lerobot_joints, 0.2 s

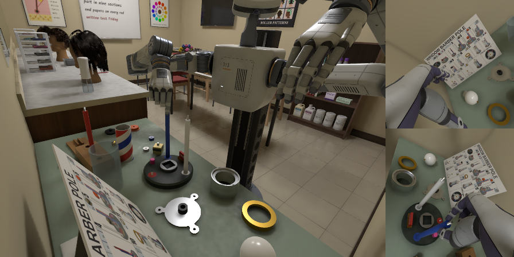R joints 83 40 -67 116 77 -74 25, 495 -45 222, 2 2 -100, 64 77 3, 9, tips 21 30 124, 17 63 125, 7 45 69, -10 41 61, -22 41 55. L joints 110 68 -71 99 91 -91 20, 520 360 383, 0 0 -100, -98 20 0, 96, tips 15 12 123, 21 -106 124, 4 -106 125, -13 -107 122, -28 -104 102. Torso joints 574. Base. Camera 932 446 470, -69 -58 -44, -66 75 5
{"right_j1.pos": 83.3, "right_j2.pos": 39.6, "right_j3.pos": -67.3, "right_j4.pos": 115.8, "right_j5.pos": 77.0, "right_j6.pos": -73.7, "right_j7.pos": 25.0, "right_grip.pos": 9, "right_thumb_x.pos": 21.2, "right_thumb_y.pos": 30.0, "right_thumb_z.pos": 124.5, "right_index_x.pos": 17.1, "right_index_y.pos": 62.5, "right_index_z.pos": 125.2, "right_middle_x.pos": 6.7, "right_middle_y.pos": 44.9, "right_middle_z.pos": 69.1, "right_ring_x.pos": -9.9, "right_ring_y.pos": 41.4, "right_ring_z.pos": 61.2, "right_little_x.pos": -21.8, "right_little_y.pos": 41.3, "right_little_z.pos": 55.4, "left_j1.pos": 109.6, "left_j2.pos": 68.4, "left_j3.pos": -70.8, "left_j4.pos": 98.9, "left_j5.pos": 90.5, "left_j6.pos": -90.9, "left_j7.pos": 20.2, "left_grip.pos": 100, "left_thumb_x.pos": 15.0, "left_thumb_y.pos": 12.0, "left_thumb_z.pos": 123.1, "left_index_x.pos": 21.1, "left_index_y.pos": -105.6, "left_index_z.pos": 124.2, "left_middle_x.pos": 4.0, "left_middle_y.pos": -106.2, "left_middle_z.pos": 125.3, "left_ring_x.pos": -12.6, "left_ring_y.pos": -106.9, "left_ring_z.pos": 121.5, "left_little_x.pos": -28.2, "left_little_y.pos": -104.4, "left_little_z.pos": 102.2, "t1.pos": 573.9, "forward.pos": 0.0, "left.pos": 0.0, "turn_left.pos": 0.0}

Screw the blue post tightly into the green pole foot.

{"right_j1.pos": 83.3, "right_j2.pos": 39.6, "right_j3.pos": -67.3, "right_j4.pos": 115.8, "right_j5.pos": 77.0, "right_j6.pos": -73.7, "right_j7.pos": 25.0, "right_grip.pos": 4, "right_thumb_x.pos": 6.2, "right_thumb_y.pos": 34.0, "right_thumb_z.pos": 124.5, "right_index_x.pos": 30.1, "right_index_y.pos": 58.6, "right_index_z.pos": 125.2, "right_middle_x.pos": 6.7, "right_middle_y.pos": 44.8, "right_middle_z.pos": 68.2, "right_ring_x.pos": -9.9, "right_ring_y.pos": 41.4, "right_ring_z.pos": 61.2, "right_little_x.pos": -21.5, "right_little_y.pos": 41.3, "right_little_z.pos": 55.4, "left_j1.pos": 109.6, "left_j2.pos": 68.4, "left_j3.pos": -70.8, "left_j4.pos": 98.9, "left_j5.pos": 90.5, "left_j6.pos": -90.9, "left_j7.pos": 20.2, "left_grip.pos": 100, "left_thumb_x.pos": 15.0, "left_thumb_y.pos": 12.0, "left_thumb_z.pos": 123.1, "left_index_x.pos": 21.1, "left_index_y.pos": -105.6, "left_index_z.pos": 124.2, "left_middle_x.pos": 4.0, "left_middle_y.pos": -106.2, "left_middle_z.pos": 125.3, "left_ring_x.pos": -12.6, "left_ring_y.pos": -106.9, "left_ring_z.pos": 121.5, "left_little_x.pos": -28.2, "left_little_y.pos": -104.4, "left_little_z.pos": 102.2, "t1.pos": 573.9, "forward.pos": 0.0, "left.pos": 0.0, "turn_left.pos": 0.0}
